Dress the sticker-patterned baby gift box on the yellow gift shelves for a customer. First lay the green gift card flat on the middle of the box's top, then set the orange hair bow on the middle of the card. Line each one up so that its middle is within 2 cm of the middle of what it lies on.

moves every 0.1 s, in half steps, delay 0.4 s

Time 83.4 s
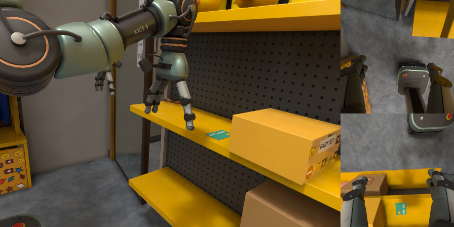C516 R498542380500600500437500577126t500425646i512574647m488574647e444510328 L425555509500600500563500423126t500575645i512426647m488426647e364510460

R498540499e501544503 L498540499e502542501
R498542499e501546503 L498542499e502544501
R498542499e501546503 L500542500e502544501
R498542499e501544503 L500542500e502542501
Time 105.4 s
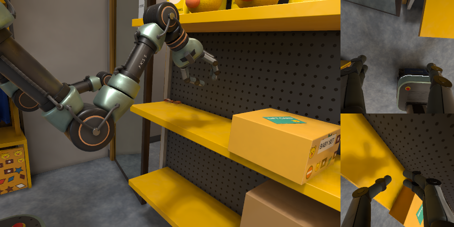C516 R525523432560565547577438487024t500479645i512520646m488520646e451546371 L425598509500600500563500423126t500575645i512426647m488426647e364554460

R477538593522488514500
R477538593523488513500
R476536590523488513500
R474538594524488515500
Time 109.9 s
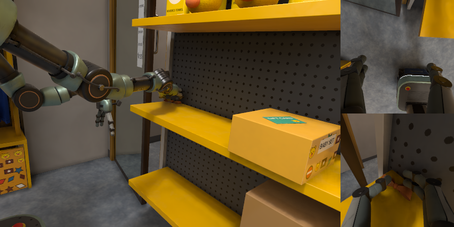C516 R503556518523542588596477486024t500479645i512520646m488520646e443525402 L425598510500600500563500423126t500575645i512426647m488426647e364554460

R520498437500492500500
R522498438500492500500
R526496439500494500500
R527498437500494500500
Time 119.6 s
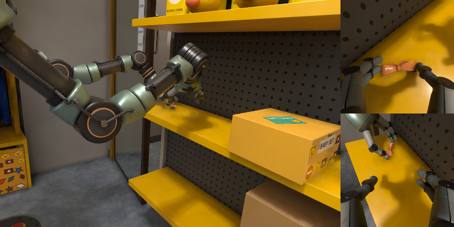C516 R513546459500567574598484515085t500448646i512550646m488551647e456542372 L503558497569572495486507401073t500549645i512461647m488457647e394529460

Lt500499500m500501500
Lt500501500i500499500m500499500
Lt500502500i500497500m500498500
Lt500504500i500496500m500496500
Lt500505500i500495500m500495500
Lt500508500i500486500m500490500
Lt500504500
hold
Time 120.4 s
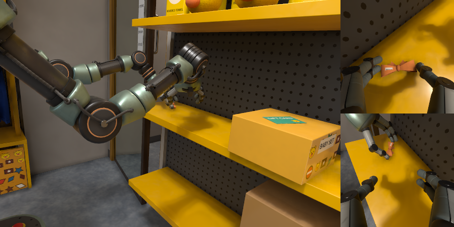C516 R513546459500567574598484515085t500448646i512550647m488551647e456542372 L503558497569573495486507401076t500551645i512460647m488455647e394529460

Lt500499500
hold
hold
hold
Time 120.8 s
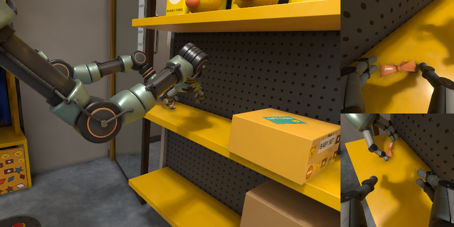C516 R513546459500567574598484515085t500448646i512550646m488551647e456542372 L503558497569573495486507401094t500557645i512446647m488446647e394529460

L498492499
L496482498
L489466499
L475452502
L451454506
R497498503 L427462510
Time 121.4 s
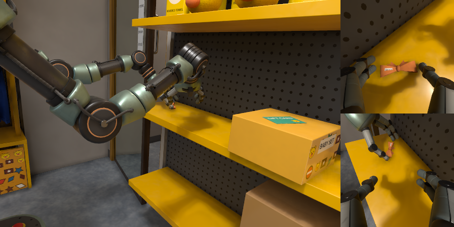C516 R513546459500567574598484515085t500448646i512550646m488551647e456542372 L503557497569573495486507401093t500556645i512445647m488445647e395529460

R492496523505498498500 L410474514
R485494546512498499500 L400478516
R478494571518498499500 L396480516
R474494585520498500500 L397482514
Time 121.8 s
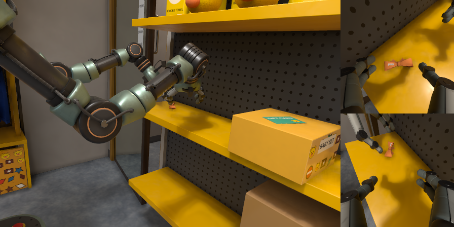C516 R513546459500567574598484515085t500448646i512550646m488551647e456542372 L494548498569572496486507401093t500556645i512445647m488445647e391534459

R470494594522498501500 L396482516
R471496592522498499500 L398482515
R473506587521498498500 L401482514
R478518576516500499500 L406482514
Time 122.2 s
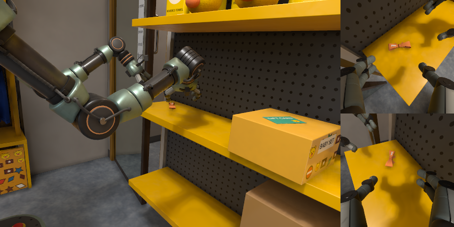C516 R509546473498559581597482515085t500448646i512550646m488551647e452541379 L473544501569572496486507401093t500556645i512445647m488445647e380544461

R486530551511500501500 L420484512
R495532524 L444490507
R499522506 L471494502
L489496499
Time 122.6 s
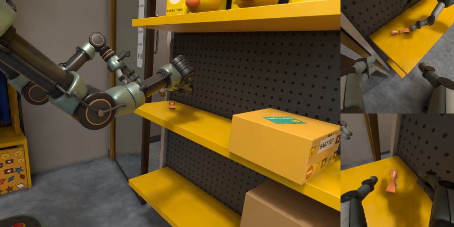C516 R504546489497548588597480514085t500448646i512551646m488551647e449539385 L456541503569572496486507401093t500556645i512445647m488445647e369549466

hold
hold
hold
hold
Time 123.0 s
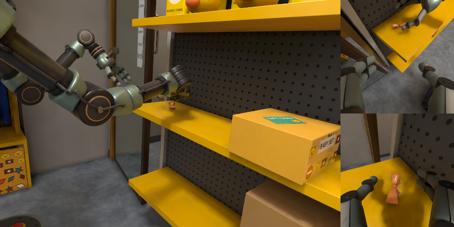C516 R503552494497545589597480513085t500448646i512550646m488551647e447537388 L445540505569572495486507401093t500556645i512445647m488445647e357550473

L502498501
hold
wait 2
R497508501t500507500i500496500m500496500
R497520503t500514500i500488500m500488500
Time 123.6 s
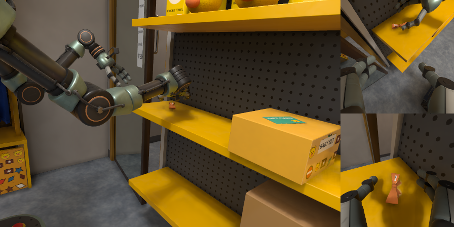C516 R503552494497545589597480513085t500448646i512551646m488551647e447537388 L446540505569572495486507401093t500556645i512445647m488445647e357550473

R497526503i500488500m500488500
R497524501i500488500m500488500
R498518499i500488500m500488500
R498514499t500507500i500488500m500488500
R498508499t500511500i500488500m500488500
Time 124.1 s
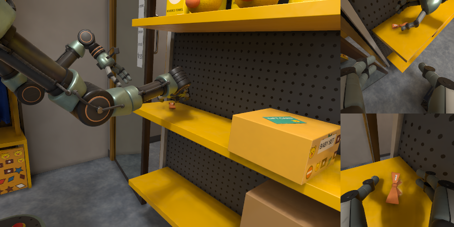C516 R503554495497545589597480513070t500457646i512544647m488544647e447538388 L446540505569572495486507401093t500556645i512445647m488445647e357550473

Rt500512500i500488500m500488500
Rt500512500i500495500m500495500
Rt500506500i500495500m500495500
Rt500501500i500499500m500499500
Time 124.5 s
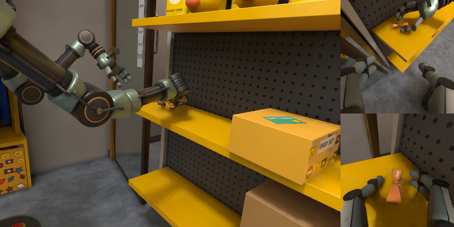C516 R503559495497545589597480513049t500464646i512530647m488530647e447538388 L446540505569572495486507401093t500556645i512445647m488445647e357550473

Rt500502498i500497499m500495498
Rt500506498i500496499m500492498
Rt500507498i500495499
Rt500507498i500496499
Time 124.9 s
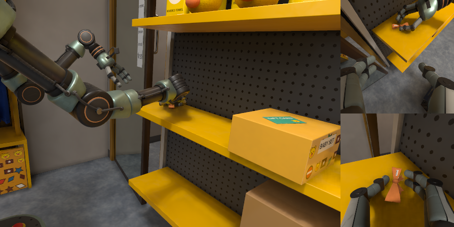C516 R503559495497545589597480513031t500475646i512522647m488524647e447538388 L446540505569572495486507401093t500556645i512445647m488445647e357550473

Rt500507498i500497499m500492498
R499494497m500491498
R494472493i500498500
R491444487
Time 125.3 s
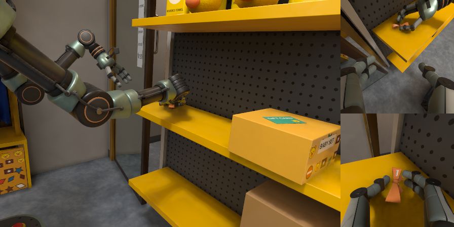C516 R503559495497545589597480513026t500476645i512517646m488522647e447538388 L446540505569572495486507401093t500556645i512445647m488445647e357550473

R494424471500506500500
R506420452500512500500
R525430430500518500500
R538444416500522500500
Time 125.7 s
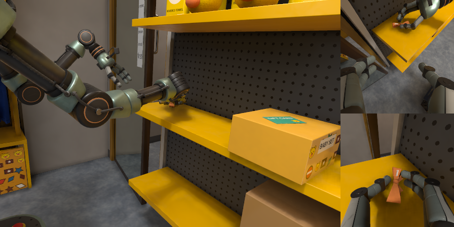C516 R502554494497545589597480513023t500478645i512515645m488521647e446539388 L446540505569572495486507401093t500556645i512445647m488445647e357550473

R548456410500526500500
R551460409500528500500
R551464409500528500500
R552462407500528500500
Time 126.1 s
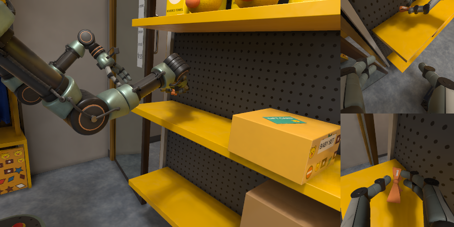C516 R506540482508546589598480501023t500478645i512515645m488521647e446543382 L446540505569572495486507401093t500556645i512445647m488445647e357550473

R552466405500528500500
R554466406500530500500
R552472407500530500500
R554474406501530498500t500506499i500499500m500492498
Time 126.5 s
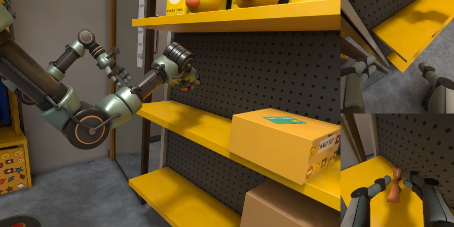C516 R516533465523546586597480485022t500478645i512515645m488521647e449546373 L446540505569572495486507401093t500556645i512445647m488445647e357550473

R555478404501528498500
R554482406500528500500
R555484404500530500500i500499500m500491497
R553490403500530500500
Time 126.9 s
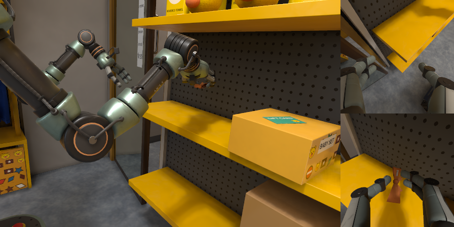C516 R529526443543545578590480462022t500478645i512515645m488521647e456547355 L446540505569572495486507401093t500556645i512445647m488445647e357550473

R552494405500530500500
R555496404500530500500
R555498404500532500500t500505499
R555502404500532500500
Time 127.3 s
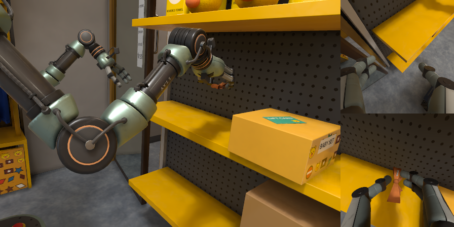C516 R541524424558545568581480445021t500479645i512514645m488520647e462544338 L446540505569572495486507401093t500556645i512445647m488445647e357550473

R554504406501530498500m500492498
R555504404498530499500t500504499i500501500m500493498
R555504409498528499500
R553506419500526500500t500503499m500494498
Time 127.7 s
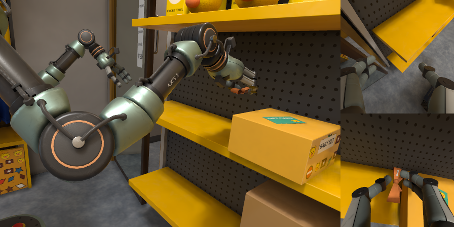C516 R553524404571546554567481429021t500479645i512513645m488520646e465538322 L446540505569572495486507401093t500556645i512445647m488445647e357550473

R546514448500520500500i500501500
R537518477500512500500m500493498
R521514498t500504499
R506504501t500505499i500499500m500492498
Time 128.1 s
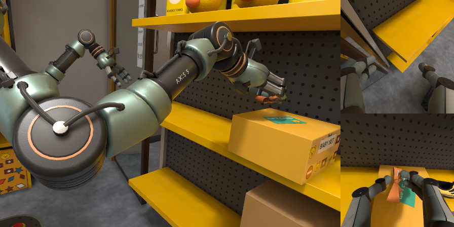C516 R564525385580545539552480417021t500478645i512514645m488520646e466531311 L446540505569572495486507401093t500556645i512445647m488445647e357550473

Rt500506499
Rt500506498
hold
Rt500504499m500493498
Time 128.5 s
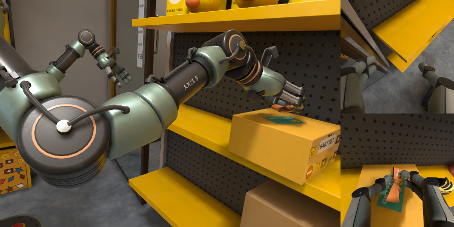C516 R570528382582546535548480414022t500478645i512515645m488520646e466532314 L446540505569573495486507401093t500556645i512445647m488445647e358550473

R496502500t500502499i500501500m500494498
R490512498
R490520498
R493520497t500504499m500493498
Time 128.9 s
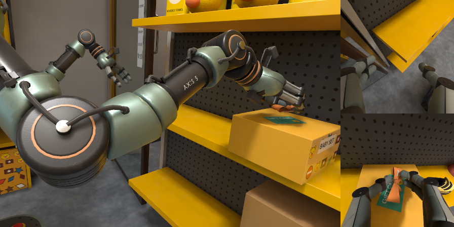C516 R570528382582546535548480414021t500479645i512514645m488520647e466532314 L446540505569573495486507401093t500556645i512445647m488445647e358550473

R496516498t500507498i500499500m500492498
Ri500498500m500491498
hold
R497496501
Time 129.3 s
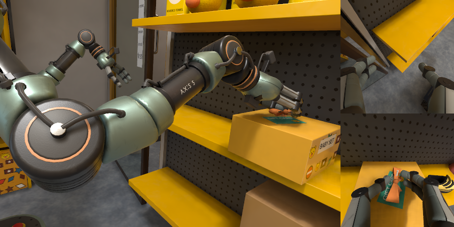C516 R569532382582546535548480414022t500477645i512515645m488520646e464533312 L446540505569573495486507401093t500556645i512445647m488445647e358550473

Rt500505499m500492498
Rt500503499m500496499
Rt500499500m500501500
Rt500498500i500502500m500502500
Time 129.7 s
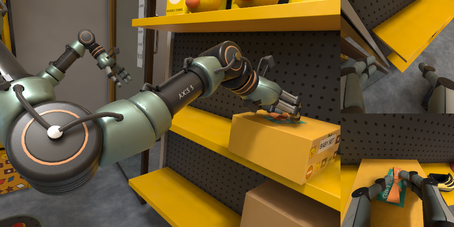C516 R569533382582546535548480414021t500478645i512513645m488520647e464533312 L446540505569573495486507401093t500556645i512445647m488445647e358550473

Rt500497500i500504500m500503500
Rt500496500i500505500m500503500
Rt500493500i500512501m500507500
Rt500493500i500513501m500508500
Ri500511501
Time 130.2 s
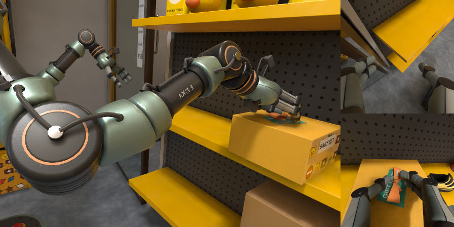C516 R569533382582546535548480414024t500476645i512513645m488522647e464533312 L446540505569573495486507401093t500556645i512445647m488445647e358550473

Rt500498500i500507501
Rm500501499
R498494499
R498488499i500501500
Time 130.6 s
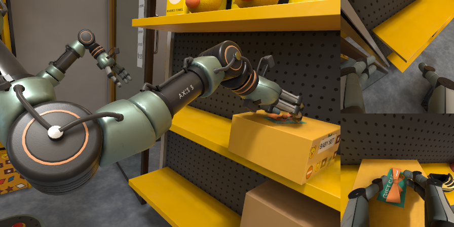C516 R569533382582546535548480414040t500469646i512525646m488529647e464533312 L446540505569573495486507401093t500556645i512445647m488445647e358550473

R494478499
R486464496
R469458497
R446460502
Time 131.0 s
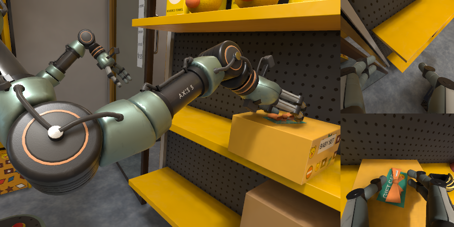C516 R569533382582546535548480414044t500468646i512530647m488530646e464533312 L446540505569573495486507401093t500556645i512445647m488445647e358550473

R428466509
R417470513
R425478510
R439482507
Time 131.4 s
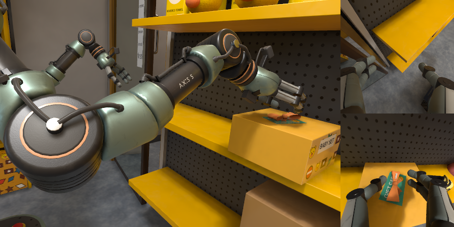C516 R566527382582546535548480414045t500468646i512530647m488531646e465530310 L446540505569573495486507401093t500556645i512445647m488445647e358550473

R461488504
R481494502
hold
hold
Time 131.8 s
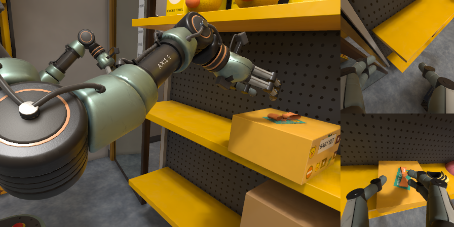C516 R549521384582545535548480414045t500468646i512530647m488531646e463525300 L446540505569573495486507401093t500556645i512445647m488445647e358550473

hold
hold
hold
hold
